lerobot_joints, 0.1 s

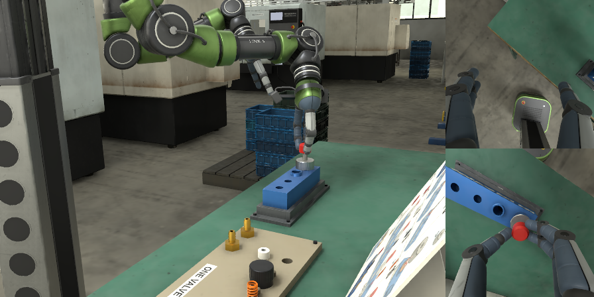R joints -24 26 63 -38 -104 -73, 569 -78 120, -3 -1 -100, -4 100 -1, 20, tips 0 -20 145, 12 17 146, -12 18 146. L joints 12 -4 116 40 -95 84, 507 237 219, 37 7 -93, 8 -100 -4, 126, tips 0 75 145, 12 -74 147, -12 -74 147. Torso joints 831. Base. Camera 376 -1107 397, 0 97 -26, 100 -1 -3
{"right_j1.pos": -23.7, "right_j2.pos": 25.6, "right_j3.pos": 62.6, "right_j4.pos": -37.9, "right_j5.pos": -103.9, "right_j6.pos": -73.2, "right_grip.pos": 16, "right_thumb_x.pos": 0.0, "right_thumb_y.pos": -19.5, "right_thumb_z.pos": 145.1, "right_index_x.pos": 11.5, "right_index_y.pos": 17.1, "right_index_z.pos": 146.4, "right_middle_x.pos": -11.5, "right_middle_y.pos": 17.9, "right_middle_z.pos": 146.3, "left_j1.pos": 11.8, "left_j2.pos": -4.1, "left_j3.pos": 116.1, "left_j4.pos": 40.1, "left_j5.pos": -94.5, "left_j6.pos": 84.1, "left_grip.pos": 100, "left_thumb_x.pos": 0.0, "left_thumb_y.pos": 75.2, "left_thumb_z.pos": 145.4, "left_index_x.pos": 11.5, "left_index_y.pos": -74.1, "left_index_z.pos": 146.5, "left_middle_x.pos": -11.5, "left_middle_y.pos": -74.1, "left_middle_z.pos": 146.5, "t1.pos": 831.4, "forward.pos": 0.0, "left.pos": 0.0, "turn_left.pos": 0.0}

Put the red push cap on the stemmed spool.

{"right_j1.pos": -23.7, "right_j2.pos": 25.6, "right_j3.pos": 62.3, "right_j4.pos": -37.9, "right_j5.pos": -103.6, "right_j6.pos": -73.0, "right_grip.pos": 4, "right_thumb_x.pos": 0.0, "right_thumb_y.pos": -13.6, "right_thumb_z.pos": 143.3, "right_index_x.pos": 11.5, "right_index_y.pos": 11.6, "right_index_z.pos": 144.5, "right_middle_x.pos": -11.5, "right_middle_y.pos": 13.3, "right_middle_z.pos": 145.5, "left_j1.pos": 11.8, "left_j2.pos": -4.1, "left_j3.pos": 116.1, "left_j4.pos": 40.1, "left_j5.pos": -94.5, "left_j6.pos": 84.1, "left_grip.pos": 100, "left_thumb_x.pos": 0.0, "left_thumb_y.pos": 75.2, "left_thumb_z.pos": 145.4, "left_index_x.pos": 11.5, "left_index_y.pos": -74.1, "left_index_z.pos": 146.5, "left_middle_x.pos": -11.5, "left_middle_y.pos": -74.1, "left_middle_z.pos": 146.5, "t1.pos": 831.5, "forward.pos": 0.0, "left.pos": -0.2, "turn_left.pos": 0.0}
